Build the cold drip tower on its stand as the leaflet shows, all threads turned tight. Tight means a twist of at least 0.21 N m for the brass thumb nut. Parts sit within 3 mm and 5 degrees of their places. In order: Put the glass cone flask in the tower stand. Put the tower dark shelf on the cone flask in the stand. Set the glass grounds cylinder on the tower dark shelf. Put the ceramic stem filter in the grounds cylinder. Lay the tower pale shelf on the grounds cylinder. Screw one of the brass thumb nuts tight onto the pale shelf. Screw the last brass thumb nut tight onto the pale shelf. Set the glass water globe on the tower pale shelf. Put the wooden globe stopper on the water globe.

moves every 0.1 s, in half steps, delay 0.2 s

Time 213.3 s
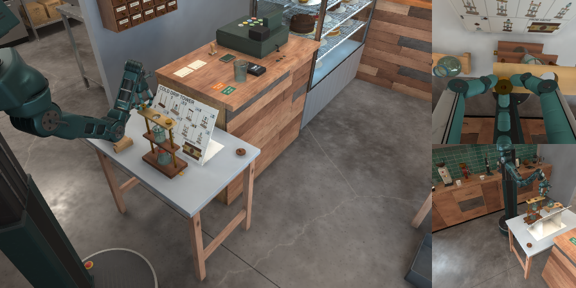C542 R410714561506600504540501408023t500480652i518510652m483510652e393695493

R500508500m511490494
Rm511490494
Rm511490494
Rm511490494
Rm511490494
R497502495497500503500t500505498i494496497m506495497
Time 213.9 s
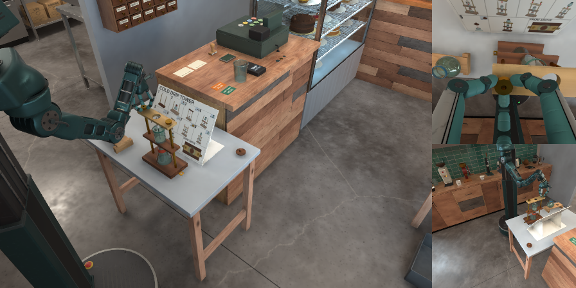C542 R410715561506600504540502408023t500480652i518510652m483510652e392696493

R495500490493500509500t500501500i499500500m501500500
R497500480490500512500t500499500i501500500m499501500
R504500470t500499499i501501500m498501500
R515500475t500501499
R528502489m498501500
R526502505t500510497
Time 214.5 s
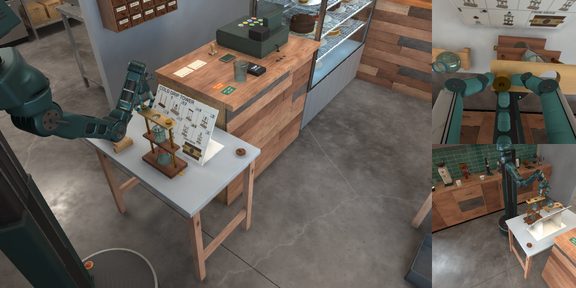C542 R410715559501600501540500408029t500472654i518511652m483510652e394695493

R511504518t500512496
R501502525t500513496
R503500526t500510497
R498500529t500506498
R480500534m507496498
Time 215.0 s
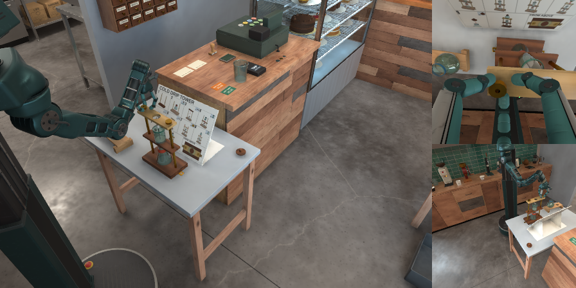C542 R413715561500600499540499408030t500478651i519511652m478513652e396693495

R470502525t500497501m511494497
R475504501t500495502m515492496
R481502486t500495502m514492496
R477498485m511493496
R477498479
